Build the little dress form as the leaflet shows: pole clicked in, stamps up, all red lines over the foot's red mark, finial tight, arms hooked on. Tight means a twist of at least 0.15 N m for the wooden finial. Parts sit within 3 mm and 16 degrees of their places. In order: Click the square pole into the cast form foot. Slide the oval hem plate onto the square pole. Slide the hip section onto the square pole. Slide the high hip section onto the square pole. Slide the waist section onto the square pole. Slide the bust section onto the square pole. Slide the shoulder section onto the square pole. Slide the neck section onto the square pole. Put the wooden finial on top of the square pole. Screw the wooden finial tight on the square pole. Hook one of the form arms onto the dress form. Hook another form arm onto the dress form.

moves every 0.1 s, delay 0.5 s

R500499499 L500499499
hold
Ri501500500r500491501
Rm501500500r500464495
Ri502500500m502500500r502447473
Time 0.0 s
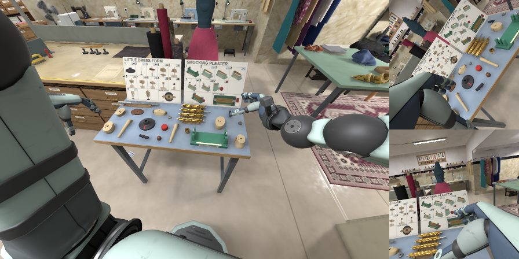C549 R540568335430550552553488584081t513490603i518589604m503590605r489590602e608527244 L418571318500600499474499403081t513510603i518411604m503411605r489410602e461504269 E515549

Rr502457456
Rr502481464
Rr501496481
hold
Rr500500495
Le499499497
Le497497490
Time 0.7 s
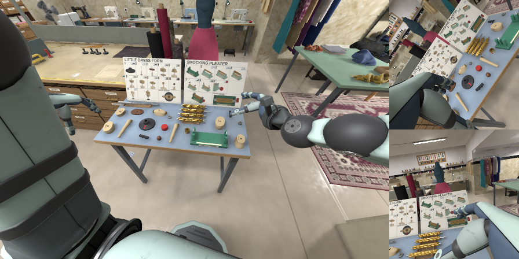C549 R540568336430550552553488584081t513490603i520589604m505590605r491537577e608527244 L418571318500600499474499403081t513510603i518411604m503411605r489410602e461504269 E515549

Le495495485
L502503499499501499500
L506508500497504496500
L513519502494506494500
L520530506493506492500
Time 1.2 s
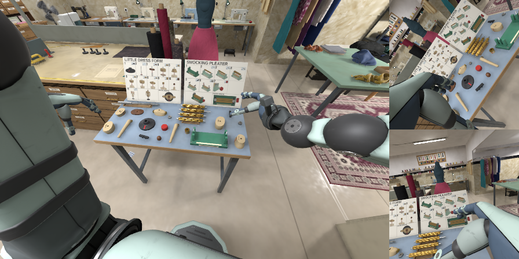C549 R540568335430550552553488584081t513489603i520589604m505590605r492534556e608527244 L418571318500600499474499403081t513510603i518411604m503411605r489410602e461504268 E515549

L522539511492505491500
L519542516492503490500
L508538524492500489500
L494532532493497489500
L484524537494493489500
